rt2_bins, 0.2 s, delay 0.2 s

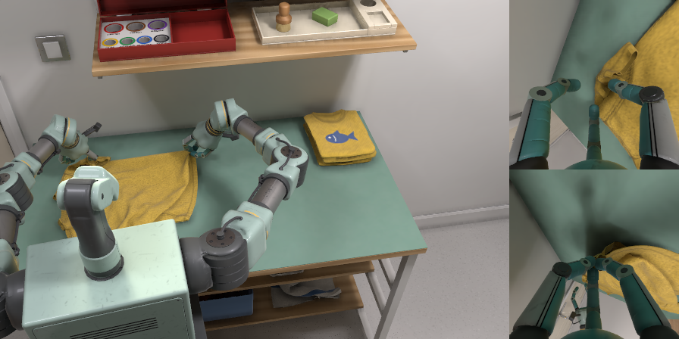R 676 -249 865, 37 40 -84, -84 52 -13, 1, tips 0 -6 147, 2 7 147, -11 4 141. L 780 108 836, 52 -4 -85, -50 -82 -26, 48, tips 0 33 146, 27 -16 146, -27 -16 147. Base. Camera -563 -117 1993, 69 -19 -70, -25 -97 1

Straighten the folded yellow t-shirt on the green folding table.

0 128 128 128 128 128 128 211 128 128 128 128 128 128 128 128 128 115 123 138 126 136 132 167 128 128 128 128 128 128 128 128 128 128 128 128
